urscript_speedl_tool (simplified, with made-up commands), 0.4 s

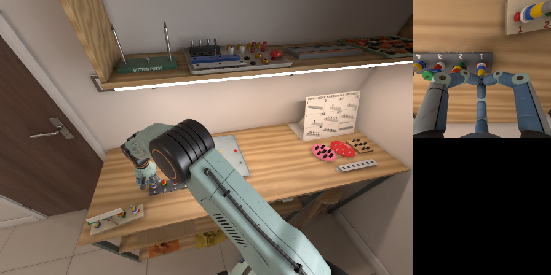R -274 688 377, -1 100 0, -95 -1 31, 6, tips 0 -12 132, 9 5 132, -10 5 132. Base. Camera 774, 0 71 71, 100 0 0

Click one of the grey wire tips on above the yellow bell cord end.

speedl(in_tool([0.000, 0.000, 0.009, 0.00, 0.00, 0.00]), a=5)
rq_move(255)
set_thumb([0.000, 0.000, 0.000])
set_index([-0.003, -0.002, -0.002])
set_middle([0.002, -0.001, -0.003])
set_base([0.000, 0.000, 0.000])
